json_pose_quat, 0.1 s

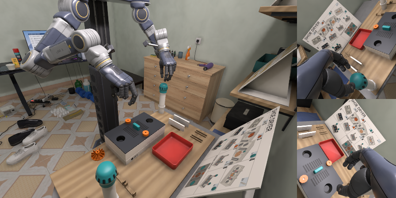R 474 -249 259, 1 0 -100, 90 44 1, 46, tips 15 15 124, 24 76 125, 6 76 125, -10 41 66, -21 39 59. L 410 88 251, 0 0 -100, -91 42 0, 36, tips 15 -22 124, 23 -73 125, 6 -74 125, -10 -40 66, -21 -39 60. Base. Camera 864 -536 529, -59 65 -48, 73 69 4
{"right": {"position": [0.474, -0.249, 0.259], "rotation": [0.006, 0.528, 0.850, 0.002], "gripper": 0.046, "thumb": [0.015, 0.015, 0.124], "index": [0.024, 0.076, 0.125], "middle": [0.006, 0.076, 0.125], "ring": [-0.010, 0.041, 0.066], "little": [-0.021, 0.039, 0.059]}, "left": {"position": [0.410, 0.088, 0.251], "rotation": [0.001, 0.538, -0.843, 0.000], "gripper": 0.036, "thumb": [0.015, -0.022, 0.124], "index": [0.023, -0.073, 0.125], "middle": [0.006, -0.074, 0.125], "ring": [-0.010, -0.040, 0.066], "little": [-0.021, -0.039, 0.060]}, "base": [0.000, 0.000, 0.000]}

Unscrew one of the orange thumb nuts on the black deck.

{"right": {"position": [0.444, -0.216, 0.236], "rotation": [0.000, 0.467, 0.884, 0.001], "gripper": 0.033, "thumb": [0.016, 0.022, 0.124], "index": [0.023, 0.072, 0.125], "middle": [0.006, 0.072, 0.124], "ring": [-0.010, 0.041, 0.065], "little": [-0.021, 0.039, 0.058]}, "left": {"gripper": 0.032, "thumb": [0.015, -0.023, 0.124], "index": [0.024, -0.071, 0.125], "middle": [0.006, -0.072, 0.125], "ring": [-0.010, -0.041, 0.066], "little": [-0.021, -0.039, 0.058]}}
